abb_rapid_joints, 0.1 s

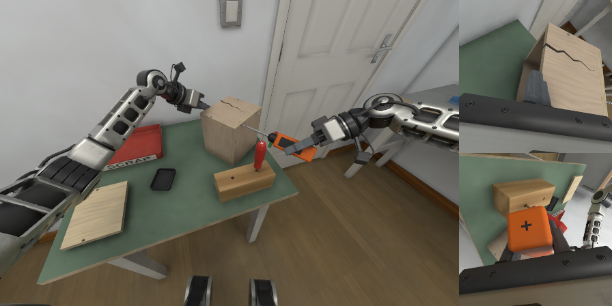R joints 82 62 -91 99 -44 58 158, 437 -154 168, -4 80 -60, -64 44 63, 42. L joints 55 26 -36 78 -117 66 -1, 640 114 180, 54 -55 -64, -56 -80 22, 0. Torso joints 361. Base. Head 3 46. Camera 121 4 475, 70 3 -72, 5 -100 0
T_ROB_R: MoveAbsJ [81.9,62.2,-90.7,99.0,-44.3,58.3,157.8], vmax, fine, tool0;
T_ROB_R: g_MoveTo 41.8;
T_ROB_L: MoveAbsJ [54.8,25.6,-35.6,78.2,-117.0,65.6,-1.2], vmax, fine, tool0;
T_ROB_L: g_MoveTo 0.0;
Set_torso [360.6];
Set_base [0.0,0.0,0.0];
Set_head [2.8,45.7];

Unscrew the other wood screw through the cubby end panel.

T_ROB_R: MoveAbsJ [81.7,61.9,-90.4,99.2,-44.2,57.4,157.5], vmax, fine, tool0;
T_ROB_R: g_MoveTo 31.8;
T_ROB_L: MoveAbsJ [54.8,25.2,-35.8,78.3,-116.6,65.7,-0.9], vmax, fine, tool0;
Set_base [-0.1,0.0,0.0];
